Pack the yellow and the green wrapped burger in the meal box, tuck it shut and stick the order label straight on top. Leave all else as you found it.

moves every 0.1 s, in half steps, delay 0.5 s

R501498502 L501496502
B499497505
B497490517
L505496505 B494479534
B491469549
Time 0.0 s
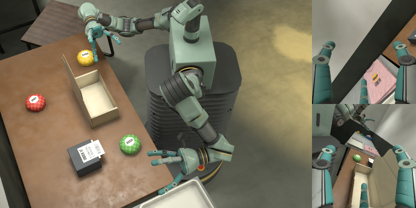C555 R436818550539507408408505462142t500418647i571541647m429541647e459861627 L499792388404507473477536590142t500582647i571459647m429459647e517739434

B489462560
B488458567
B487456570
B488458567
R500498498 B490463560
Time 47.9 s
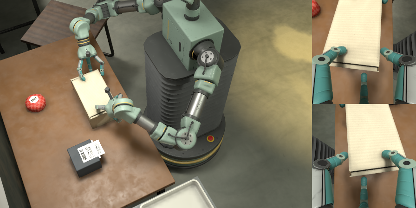C555 R420862545522576439406533508090t500449647i549527647m454526647e427843643 L445862496464577553548466581091t500552647i549474647m454474646e528840444

Ri490501500
Li493498500
R503496505t500505500i492500500m504497500 L504494501t500492500i490502500m508504500
R502480511i493500500 L509478496t500488500i488504500m511506500e496492499
R497452520t500505500i494500500m504497500 L515450487t500488500m510506500e497478493
R494420527t500505500i495499500m504498500 L520418476t500488500i489504500m510506500
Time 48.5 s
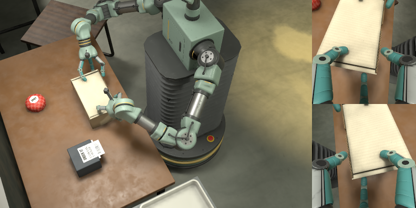C555 R421862545522576439408537514090t500447647i547524647m454526647e428844643 L445862497464576554542462582090t500553647i547476646m454474646e529841444

R486406525501506494500t500505500i495498500m504498500 L523412454503494505500t500488500i489505500m510506500
R476412517500514490500t500505500m504498500 L522432423507488512500t500488500i490506500m510506500
R467430502500524482500t500505500i496498500m504498500 L520466396514482520500t500494500i490506500m509506500
R460452488499530477500t500505500i496497500m504498500 L516498378516478526500t500494500i496503500m504502500
R458468480500532475500t500506500i496497500m504498500e493498470 L514516372518476529500i496502500m504502500
R458476476500534475500t500506500i496497500m504497500 L512524369518474529500t500495498i496502498m505502498
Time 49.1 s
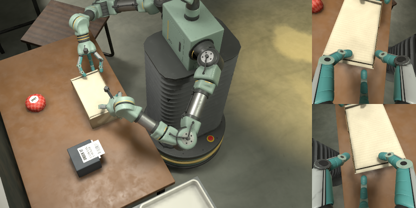C555 R420855548523577440409539515077t500454647i541523647m460523647e426840644 L447854495465577554542461582060t500537647i534481647m467481647e529838443

R458478478500534475500t500506500i495498500m505497500 L511528373518474529500t500499500i498501500m502501500
R460478478499534477500t500506500i495498500m505497500 L510532379518474529500
R465482484499530479500t500506500i495498500m505498500 L504540394516474528500e543550516
R472484487500524484500t500506500i496497500m505497500 L496550413514476526500
R483490492500516490500t500506500i496497500m505497500 L489556440513480522500
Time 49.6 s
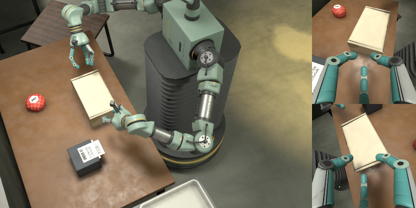C555 R412843547522574436419551530063t500463647i535520647m465520647e424834642 L450850473447564555537459583036t500525647i523487647m477487647e544838439

Rt500506500i496497500m505497500 L485554466510486517500
R498496500t500506500i496497500m505497500 L487540487506490510500
Rt500506500i495498500m505497500
Rt500506500i495498500m505497500
Rt500506500i495498500m505497500
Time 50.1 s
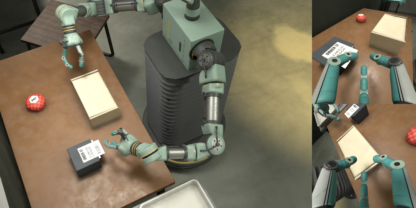C555 R405839543519571432435561545047t500472647i529517647m472517647e423833636 L450856451428547551531455584034t500525647i522487647m478487647e558847441

Rt500506500i496497500m505497500 L501498502
Rt500506500i496497500m505497500 L501498502
Rt500506500i496497500m505497500
Rt500506500i495497500m505497500
Rt500506500i495497500m505497500
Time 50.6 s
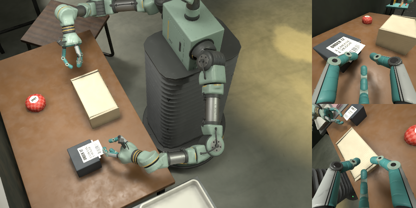C555 R403839542518570431438562547028t500482647i522513647m480512647e423833635 L448864446421539548528453584034t500525647i522487647m478487647e559854444

R499498504t500505500i495497500m505497500 L499496504
Ri495497500m505497500
Ri495497499m505497499
R501498502t500501499i495497499m506497499
Ri495497500m506497499
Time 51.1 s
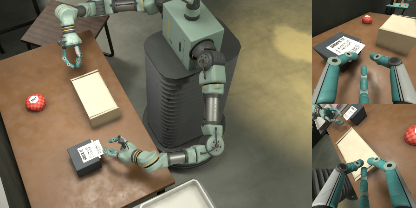C555 R403839542518570431438562547011t500492647i515509647m487507647e423833635 L448864446421539548528453584034t500525647i522487647m478487647e559854444

Rm505497499
Ri495497499 L500496502
Rt500506498i495497497m507496496 L488496497500500502500
Rt500506497i494497496 L477494495
Ri495498497m507496496 L465496490501500502500
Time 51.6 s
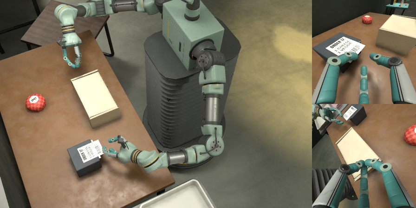C555 R403839542518570431438562547001t500494647i509505647m492505648e423833636 L447864446421539548528453584034t500525647i522487647m478487647e558854444

Ri495497497m507496496 L462494489
L465498492500500502500
Ri495497497 L471498493
hold
Rt500504497m506497496
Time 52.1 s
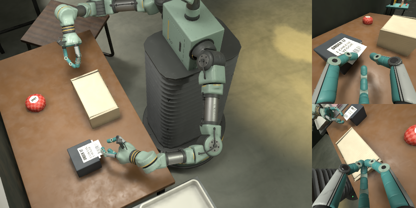C555 R403839542518570431438562547000t500494647i507504647m493504648e423833636 L445864445421538548528454584034t500525647i522487647m478487647e557854444

hold
Ri495498497
hold
Rt500504498m506497497
Lt500495500i496502500m504503500
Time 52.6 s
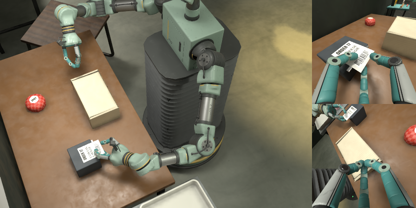C555 R403839542518570431438562547000t500494647i507504647m493504648e423833636 L439864444421537548529454584034t500525647i522487647m478487647e549854445

hold
Lt500494500i496502500m504503500
Lt500495500i496503500m505502500
Ri496498498m506498497 Lt500495500i496503500m504502500
Lt500495500i496503500m505502500
Rt500503498 Lt500495500i495502500m505503500
Lt500495500i495502500m505503500
Lt500494500i495502500m505503500
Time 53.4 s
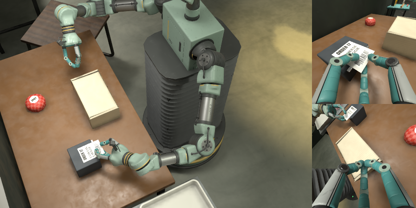C555 R403839542518570431438562547000t500494647i507504647m493504647e423833636 L439864444421537548529454584025t500520647i518489647m482490647e549854445

Rm505498497 Lt500494500i495503500m505503500
Lt500494500i495503500m505503500
L500498502i494503499m501501499
Lt500497498i497501498m504503498
Lt500491495i490505494m512507493
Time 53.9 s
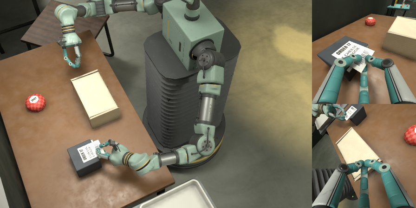C555 R403839542518570431438562547000t500494646i507504647m493504647e423833636 L439864444421537548529454584009t500511647i511493647m490494647e549854445

Lt500485491i483509488m519511487
Lt500482489i479511485m523513483
L500498502500500500500m523513484
hold
hold
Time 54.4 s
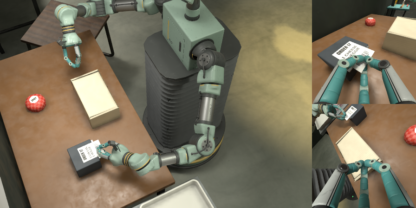C555 R403839542518570431438562547000t500494646i507504647m493505647e423833636 L439864443421537548529454584002t500507648i508497647m491495648e549854445

R503498497 L505484503
R504500491 L511464507500500498500
R506502485502500500500 L515430508503500497500
R506502485504500501500t500503498 L518402512507498496500
R506500485 L514388530514498493500t500489494i487507492m514509491
R506500485503500503500 L506394555518496492500
R507502481503500503500 L496422587523496489500m514510490e486494499
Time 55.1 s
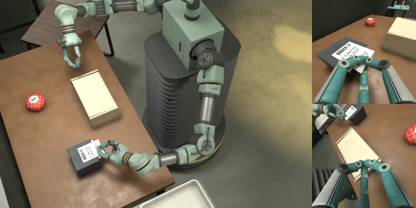C555 R403839542518570431438562547000t500494646i507504647m493505647e423833635 L439863444420537548529453584000t500506646i506497646m492495647e548854445

R507504477503500503500 L488454614523496489500e479516510
R508504473506500501500 L482478629525496489500
R507504471505500503500 L481490635525496489500
R509504471505500503500 L480496637525496489500
R509506469505500503500 L482498638525496489500
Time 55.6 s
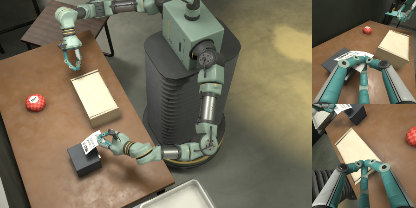C555 R404840539518572433438561549000t500494646i507504647m493505647e422832632 L441846448421537550526447581000t500506647i506497646m493495647e550847441

R508504473505502503500 L483500636525496489500
R508504473506500501500 L481500633523494489500
R507504479504500501500 L482502627521496489500e444540538
R506502483504500501500 L484504620521496490500
R505502487 L489508608518496492500
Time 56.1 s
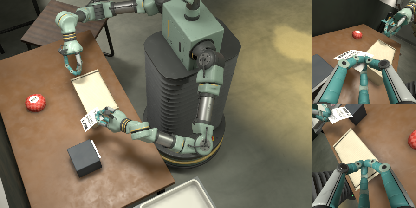C555 R405841532517575436436558551000t500494646i507504647m493505647e421831627 L437841476423534553518431570000t500506647i506497646m493495647e546851444

R505500487503500503500m505499498 L491512599516496492500
R505500487 L493510581514498495500
R505500487 L496508563509498496500
L499504539
L501500521502500499500
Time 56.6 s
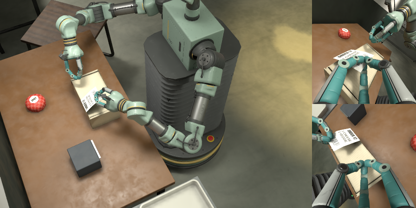C555 R407843527516577438436555553000t500494646i507504647m493505647e421830622 L433842502423531556510419558000t500506647i506497646m493495647e536859450

hold
L501498502
hold
hold
L502498500
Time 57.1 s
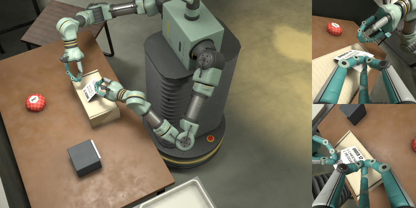C555 R407843525515578440435554554000t500494646i507504647m493505647e421829619 L431844516423529557506415552000t500506647i506497646m493495647e529865457

hold
L502500499
hold
Rm505498497
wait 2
R512506484504500501500e502506474 L504510501
R522514466506502501500 L503524503
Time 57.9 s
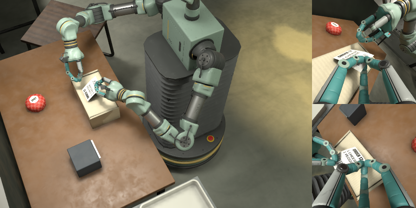C555 R407843525515578439435554554000t500494646i507504647m493505647e421829619 L431844516424530557506415552000t500506647i506497646m493495647e529865458

R535526447510502502500 L503532503
R539532437510502502500 L504532501498500500500
R539538439510500502500 L503522503
R534542451507500504500
R524544469 L501502502
R516544485
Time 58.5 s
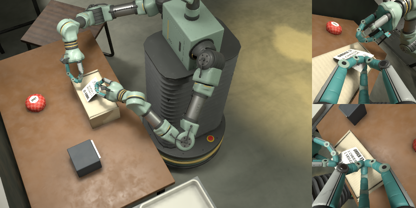C555 R408844523515579441435553555000t500494646i507504647m493505647e421830616 L431846516424530557506415552000t500506647i506497646m493495647e530866458

R507536497
R504526501500500500500
R501516502
Rt500503498 Lm515510490
Rt500503498m503501499 Lt500487492i485508490m517511488
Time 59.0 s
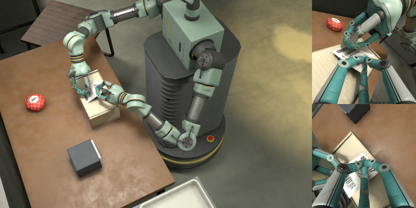C555 R415853511513583446435548558000t500494646i507504647m493505647e423832606 L432851516424530557506415552000t500506647i506497646m493495647e532868459

Ri495499498 Lt500485491i483510488m519512486
Rt500503498 Lt500484490i481511486m520513484
Ri495499498 Lm520513485
hold
Rm503502500
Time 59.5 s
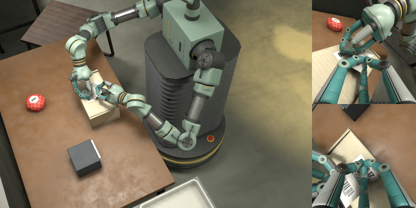C555 R416857511513583446435548558000t500492646i508503647m494503645e423835606 L432851516424530557506415553000t500506647i506497646m493495647e532868459

R502508500m503503500 Lt500492495i490506494m511507493
R502510500t500503499 Lt500501500i499500500m501500500
R502512500m502503500 Lt500501500i501499500m499499500
Rt500502498 Lt500502500i502499500m498499500
Lt500503499i503498499m497499499
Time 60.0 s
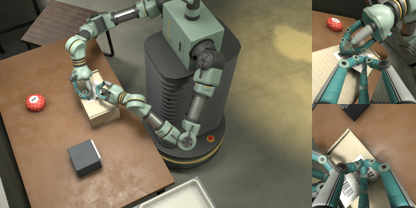C555 R416858511513583446435548558000t500492646i508503646m494502645e423835606 L432851516424530557506415552000t500505646i506497646m494495647e532868459

Rm502504500 L501498502t500508500i506496500m493497500
L503498503t500508500m492497499
L505498503m492497500
Rt500502499 L507498504m494499499
L507498504t500501500i501500500
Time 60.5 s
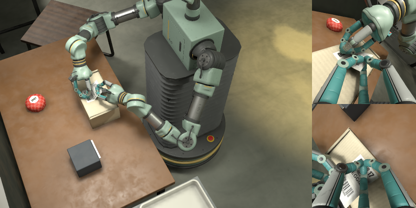C555 R416858511513583446435548558000t500491646i508503646m495502645e423835606 L432850516424530557506415552002t500508647i508496646m492493647e532868459

Rm501505500 L507496504i501500500m498503499
L509496504m500505499
Ri495500498 L509496504
Rm502505501 L511496505m501507499
L513496507
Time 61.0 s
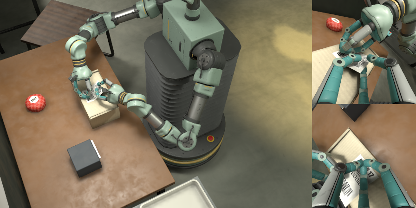C555 R416858511513583446435548558000t500491645i508502646m495502644e423835606 L432851517424530557506415553020t500516646i514492646m483488647e532869459

L519496508m501508499
L522496511
L522500511m502500500
L520500513m502498501
L520498513m501497501
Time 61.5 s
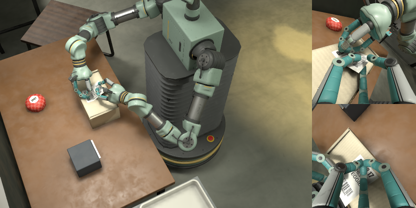C555 R416858511513583446435548558000t500491645i507502646m494502644e423835606 L433851517424530557506415553021t500517646i514492646m483487647e533869459

L515498508
hold
hold
L501498502
hold
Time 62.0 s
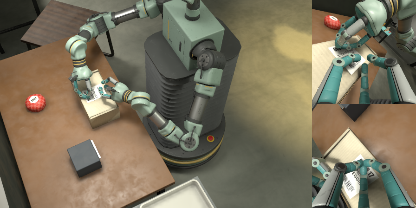C555 R416858511513583446435548558000t500491645i508502646m495502644e423835606 L437850519424530557506415553018t500517646i514492646m485493646e535870459

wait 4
L500498502
hold
hold
R504502501 L506494491494502499500t500509500i508495500m493496500
R506492499 L513486480486506497500t500517500i515491500m485492500
